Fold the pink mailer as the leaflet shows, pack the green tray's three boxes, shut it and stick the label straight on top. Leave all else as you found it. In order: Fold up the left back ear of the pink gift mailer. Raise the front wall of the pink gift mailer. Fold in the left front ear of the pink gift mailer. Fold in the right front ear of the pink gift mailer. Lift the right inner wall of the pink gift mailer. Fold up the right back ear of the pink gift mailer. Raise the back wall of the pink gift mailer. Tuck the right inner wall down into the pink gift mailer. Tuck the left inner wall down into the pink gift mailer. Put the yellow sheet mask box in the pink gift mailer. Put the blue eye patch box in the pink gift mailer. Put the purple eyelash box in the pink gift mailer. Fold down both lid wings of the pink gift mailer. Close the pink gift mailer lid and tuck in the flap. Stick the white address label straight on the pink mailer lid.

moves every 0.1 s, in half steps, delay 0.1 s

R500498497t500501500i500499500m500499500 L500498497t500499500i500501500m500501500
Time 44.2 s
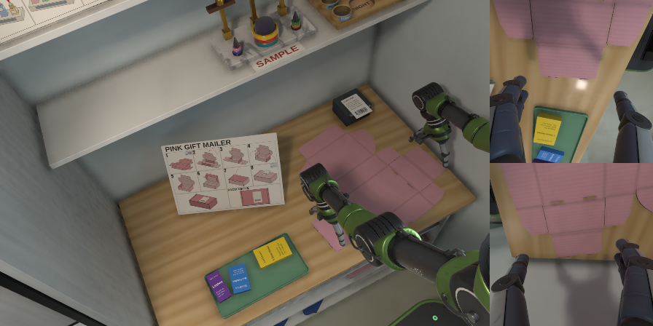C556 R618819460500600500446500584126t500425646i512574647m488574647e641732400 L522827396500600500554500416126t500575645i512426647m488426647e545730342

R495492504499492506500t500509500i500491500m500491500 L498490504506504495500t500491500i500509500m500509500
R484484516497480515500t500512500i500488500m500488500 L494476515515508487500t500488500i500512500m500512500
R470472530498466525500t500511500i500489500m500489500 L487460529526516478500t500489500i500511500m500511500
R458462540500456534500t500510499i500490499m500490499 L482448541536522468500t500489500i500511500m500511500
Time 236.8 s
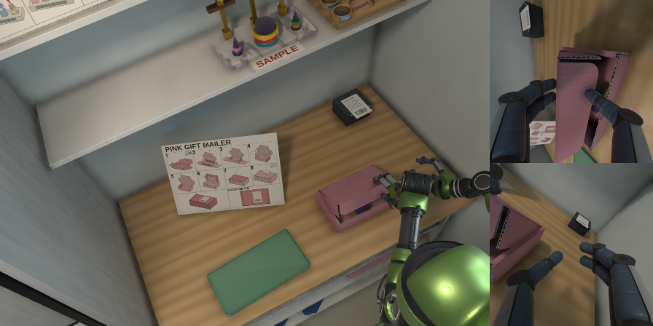C556 R604815442452529583558440555025t500479646i512520647m488520646e653775321 L570817424470566568527575439041t500529645i512471646m488471647e557774314

R501496502500500497500 Lt500500499
Lt500501500
Li500503500
hold
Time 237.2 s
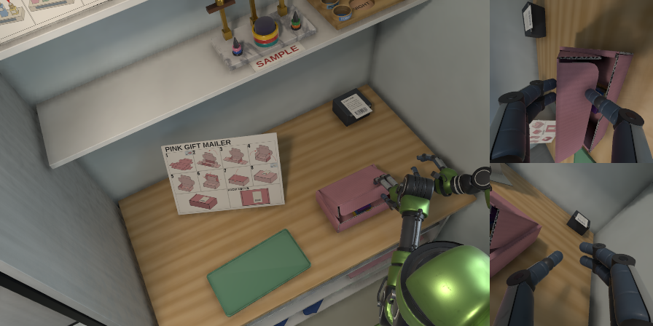C556 R605814443452531582556438555025t500478646i512520647m488520646e653775322 L570818423469564570526576441042t500530645i512471646m488471647e557774313

hold
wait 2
R497498497
Li500501501
Lt500499501m500501500
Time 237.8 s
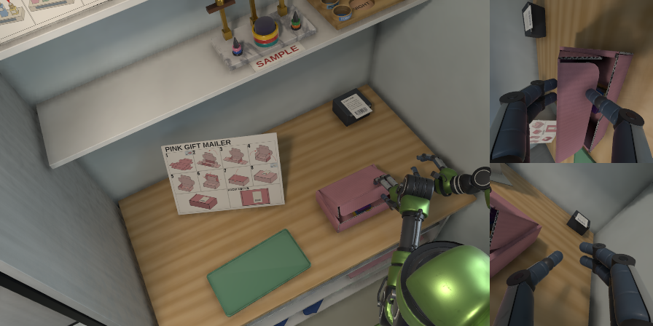C556 R604814443452531582556438555025t500478646i512520647m488520646e653775322 L570818423469564570526576441042t500530645i512472647m488472646e557774313

Li500501500
hold
hold
L499514493504500502500
L503530487507500502500
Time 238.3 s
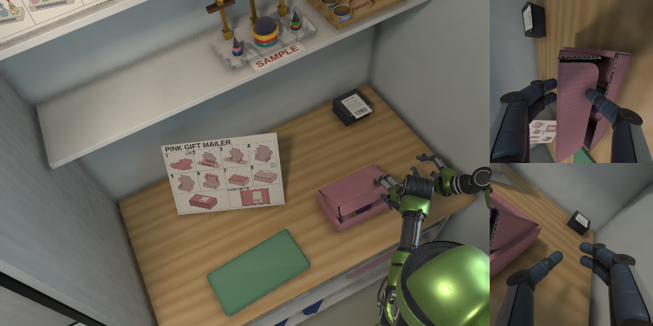C556 R604814443452531582556438555025t500478646i512520647m488520646e653775322 L570818423469565570526576441042t500530646i512471647m488471647e557774313

L504542483508500504500i500501499
L504542483508500504500
L504528483496500498500t500500499
L505514481481498493500t500502499i500500499m500499500
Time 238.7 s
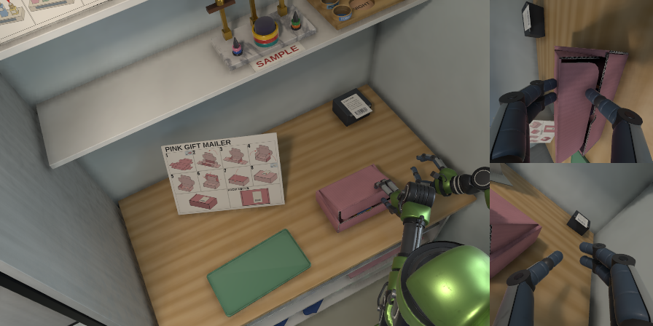C556 R604814443452531582556438555025t500478646i512520647m488520646e653775322 L571823421468561572525579444042t500530646i512471647m488471647e556775309

R499500498 L506508482469498487500
L507514481464500485500i500501500m500501499
L507526481467500486500
L506534482473500486500
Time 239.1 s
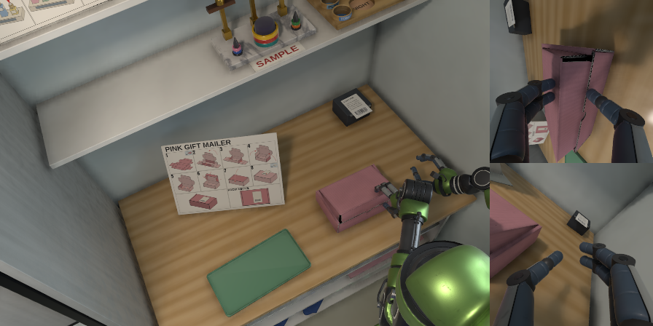C556 R604814443452531582556438555025t500478646i512520647m488520646e653775322 L572826419471572563529569434047t500531645i512468646m488468647e557774313

L504536486481500490500
L502532490489500493500i500503500m500503500
L502526493i500504500
L501520494497500500500m500503500
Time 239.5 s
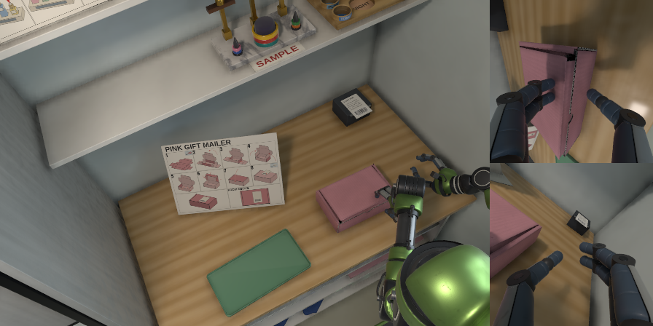C556 R604814443452531582556438555025t500478646i512520647m488520646e653775322 L573832416476581553533558426047t500532645i512468647m488468646e557773316

L500512497
Lm500503499
L500492497i500504499
L499476496m500503500
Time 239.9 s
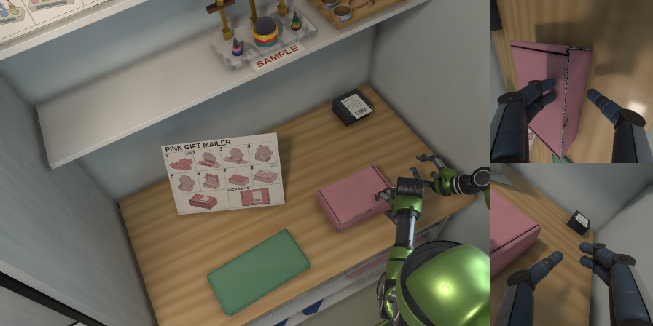C556 R604814443452531582556438555025t500478646i512520647m488520646e653775322 L573835416476582552533558425046t500532645i512469647m488469646e557773317

L498452491m500501500
R498494501502500499500 L493432488502500499500t500496500i500504500m500503500
R492474515507498496500 L480420485506492498500t500489500i500504500m500504500
R484450534516494494500 L467416486512484495500i500504500
